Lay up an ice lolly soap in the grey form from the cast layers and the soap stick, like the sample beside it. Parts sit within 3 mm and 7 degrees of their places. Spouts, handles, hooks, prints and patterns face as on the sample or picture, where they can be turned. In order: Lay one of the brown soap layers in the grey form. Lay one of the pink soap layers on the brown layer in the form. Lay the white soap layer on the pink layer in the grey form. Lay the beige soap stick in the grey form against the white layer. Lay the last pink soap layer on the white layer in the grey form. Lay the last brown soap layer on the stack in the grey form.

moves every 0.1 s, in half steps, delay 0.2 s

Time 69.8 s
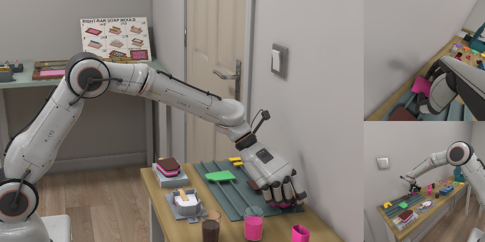C519 R572662547530594516552498415029t524531657i523601658m509562597r486557587l470557578e439566531

R498486500500496500500
R496470498500492498500t499504499i500496498m500501499
R483452496500482498500i500495498m500500498r500501498l500500499
R469446494500470500500t500505498m501500497r500501497l500500498
R449456494502464500500t501506498i501494498m501501496r500501497l500501497
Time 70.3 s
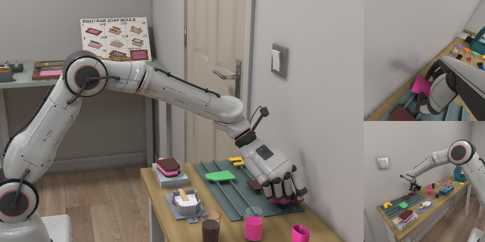C519 R570657547530594518558497418030t523531657i523601658m509563595r486559584l469558577e435564529

R433476494502464500500r500501497
R425492495500466500500
R425498493500464502500m500500498r500501498l501501499
R427500492500464502500
R427498494502466502500
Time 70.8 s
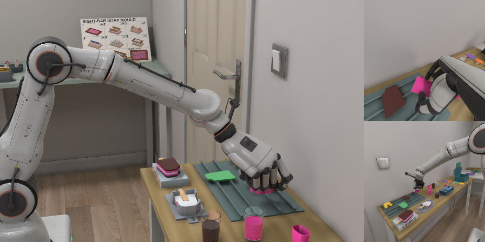C519 R553651546522594526581497442030t523531657i523601658m510564591r486560581l469559573e416554521

R429498494502468502500
R435498496500470502500
R441500497500470502500
R445500496500472502500
R445502496502474502500
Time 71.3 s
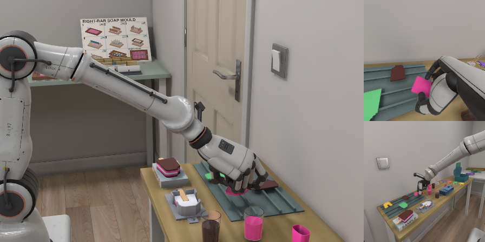C519 R535651545513594531595497468030t523531657i523601658m510564589r486561580l469560573e400551516

R445502496502474502500
R443504497500472502500
R443504499500472502500
R437506499502468502500
R431510498502464502500
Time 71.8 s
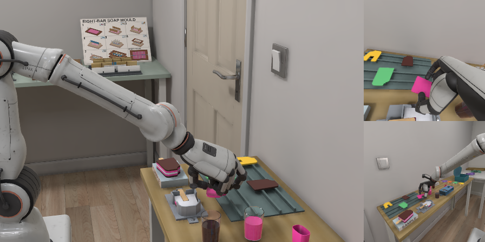C519 R521652544506594533599497490030t523531657i523601658m510564589r486561580l469560573e391550514

R435510498502466502500
R443510499502472502500
R456510499502476502500
R466508500500482504500
R482504500500490504500
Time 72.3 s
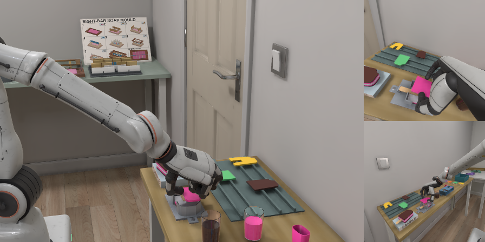C519 R503655543497594533598496520030t523531657i523601658m510564589r486561580l469560573e382551515

hold
hold
hold
R502504498504500502500
R502508498506500501500
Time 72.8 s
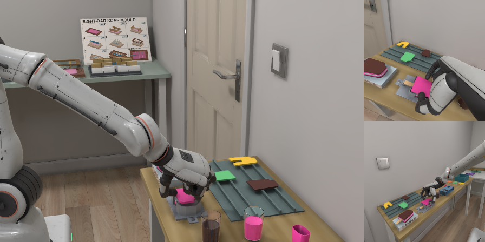C519 R501655543494594533597498524030t523531657i523601658m510564589r486561580l469560573e382551515

R502514498
R500514500
R498514500
R498510500
hold
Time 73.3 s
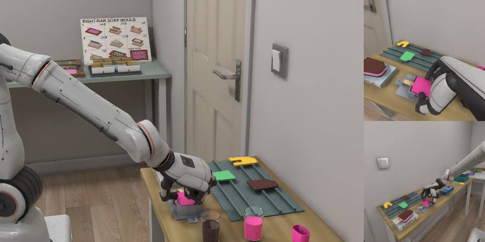C519 R501658543493593536597498524030t523531657i523601658m510564589r486561580l469560573e385550515

R500500500
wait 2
R500500500t500503499i501497499
R500502500t499500500i500499500
R500498498t499499501i499501502
R498494498t497499503i499502503
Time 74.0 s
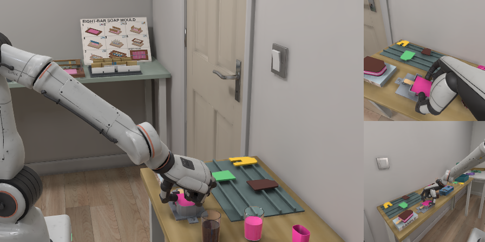C519 R501659543493593536597498524030t523531657i523601658m510564589r486561580l469560573e386550515

R498490500t500499503m500500502r500499501l500499501
R500488500m500499508r500499502l501497504
R500482498500498500500t501499501m500497510r500497509l501496505
R502476500500496500500t500499500m499498510r500499506l501498507
R511468507498484496500m499500508r500499504
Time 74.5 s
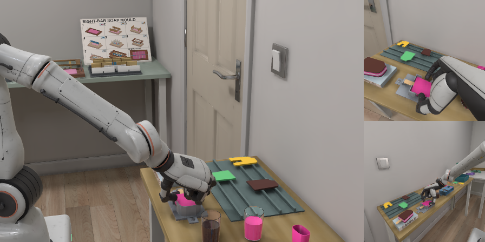C519 R501658543493593536597498524032t523530660i522603661m510563595r486559582l469557575e384550515

R524464513495470491500r500500503l500500504
R538476518495464491500m500501503
R547490523495464491500r500500503l500500503
R549498524495464491500m500500501r500500503l501500502
R549500524495464489500i500501501r500500503l501500502
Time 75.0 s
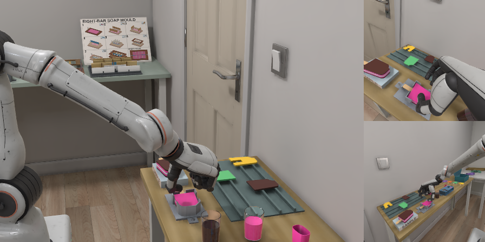C519 R506651546492595531591494542033t522529660i522603661m509562604r486558590l469556582e390550515

R549500524497464488500r500499502
R549498524497466488500r500499502
R549498524497466488500
R547498525495466489500
R547498525495464491500
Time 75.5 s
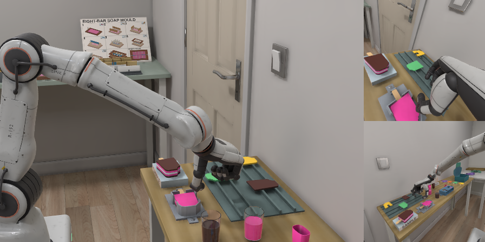C519 R521651553492597522568489573033t522529660i522604662m509562605r486557594l470556585e414553514

R547498525497464490500
R547500525497466488500
R547500525495466489500
R547500525495464489500
R547502523495464489500
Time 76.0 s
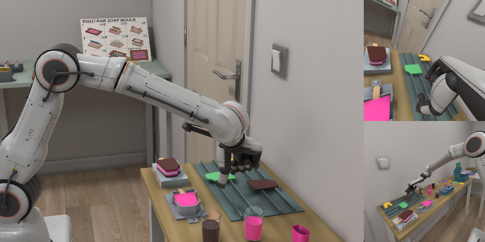C519 R534651559495599514538489592033t522529660i522604662m509562605r486557594l470556585e433561516

R545504523495466489500
R545506523495466491500
R545510523495466491500
R545512523495466489500
R543510521497468488500
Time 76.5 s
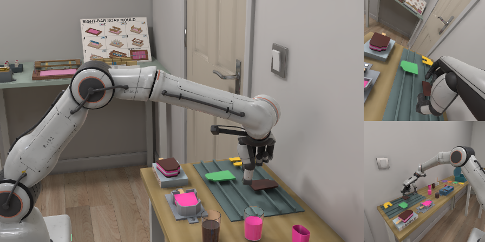C519 R548653566501600507504493600033t522529660i522604662m509562605r486557594l470556585e451574519

R537510520497470490500
R530510515497476492500
R521508512497482494500
R511502505
hold
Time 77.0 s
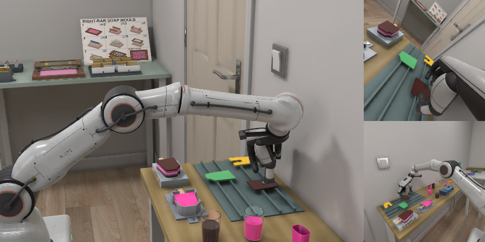C519 R558656571508600505476497597033t522529660i522604662m509562605r486557594l470556585e464590524

R498498498500500500500
hold
hold
hold
hold
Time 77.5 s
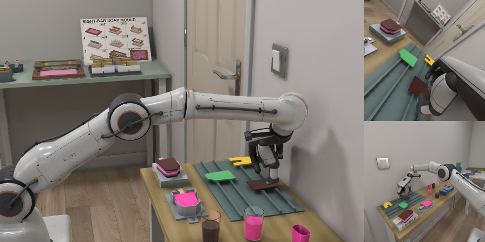C519 R559656571508600504474498596033t522529660i522604662m509562605r486557594l470556585e465591524

hold
R496496498
hold
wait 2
R500510500
R500522500
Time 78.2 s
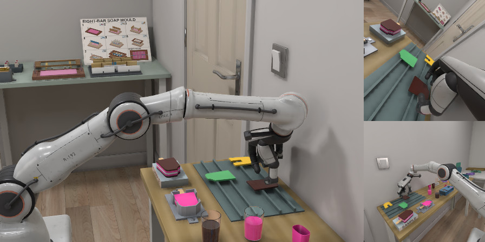C519 R559656571508600504474498597033t522529660i522604662m509562605r486557594l470556585e465591524

R500526500
R498518500
R498512500
R498508500t501503495i501497495
R498506498t501505494i501495494
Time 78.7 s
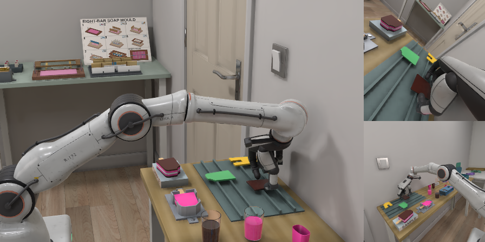C519 R559662572508600504474498597033t522529660i522604662m509562605r486557594l470556585e465592524

R498502498t501505496i501495496
Rt499500503i499499502r500500499
Rt499501503i500497502m500500497r500501497l500500497
Rm500499495r500500496l501500496
Rt500503499i500497499r500500496
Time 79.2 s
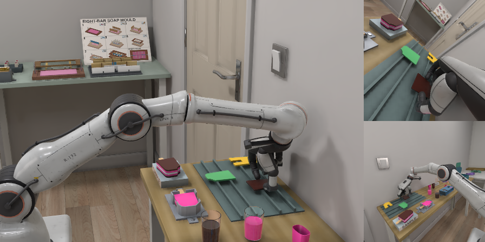C519 R559662572508600504474498597029t523531658i523601659m509562605r486557593l470556584e465592524

Rm500500495r499500496l501501496
Rm500500496r499501496
Rm500501496l500501497
Rr500501498
R498500498
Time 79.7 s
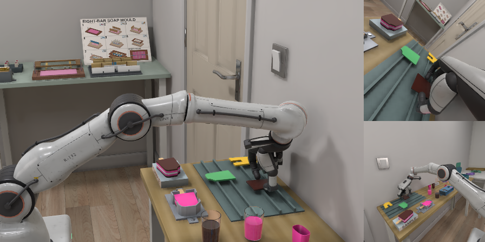C519 R559662572508600504474498597029t522531657i523601659m509562596r486558586l470557578e465592524

hold
R498496498
R498486498500504500500
R498472498500508500500
R492458497500520500500t501504499i501496498m500500498r500502498l500501499
R483452492500530500500t501505499m500501497r500501497l500501498
R468456486502536498500i501495498m500501496r500501497l500501497
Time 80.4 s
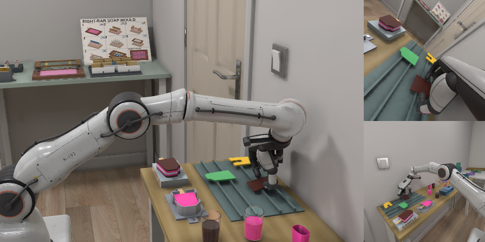C519 R559659571508600504478498598029t522532657i523601659m509562596r486558586l470557577e462587523

R455470479502536498500t501505496i501495497m500501496r499501497l500501497
R449484476500536500500t500497498i500498500m500499513r500498511l501497509
R468494484500522500500t500499499i500496501
R487498493t501503500
Rt501506500i501495500
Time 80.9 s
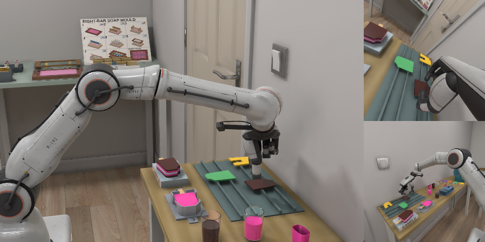C519 R550651567509600501511498599021t524536654i524594656m509562599r486557588l470556580e444568520

Rt501506500i501494500
R498498498500500500500
Rt500502500i500495500
Rt500497500i499506499
Rt499491500i498513499
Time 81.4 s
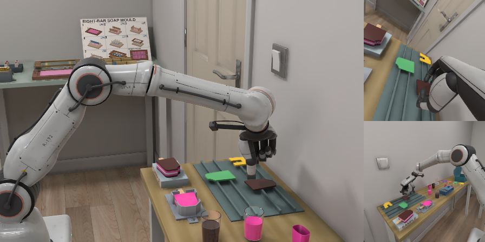C519 R549651567509600502512497599012t525542655i525588657m509562606r486557594l470555584e444568520

Rt497487505i497516504
Rt498490505
hold
hold
hold
